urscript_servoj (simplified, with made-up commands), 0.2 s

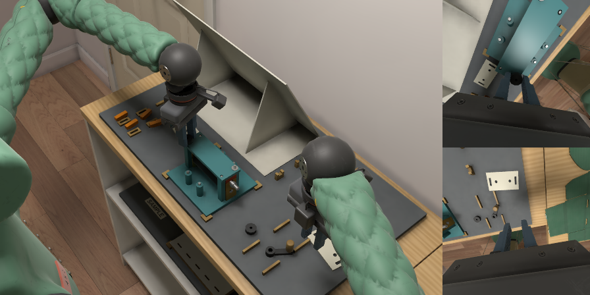R joints 115 60 -98 128 -72 93 -115, 575 -241 171, 0 0 -100, 5 -100 0, 23. L joints 99 52 -84 133 103 -95 13, 545 155 127, 0 -3 -100, -93 -36 1, 24. Torso joints 491. Camera 109 -620 1033, 39 56 -73, 82 -57 -1
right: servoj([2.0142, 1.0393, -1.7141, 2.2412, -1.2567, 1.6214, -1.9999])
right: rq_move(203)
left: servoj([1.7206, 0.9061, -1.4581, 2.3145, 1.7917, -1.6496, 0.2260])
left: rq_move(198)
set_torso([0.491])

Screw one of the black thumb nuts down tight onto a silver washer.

left: servoj([1.7071, 0.8999, -1.4396, 2.3202, 1.7732, -1.6715, -0.0247])
left: rq_move(255)
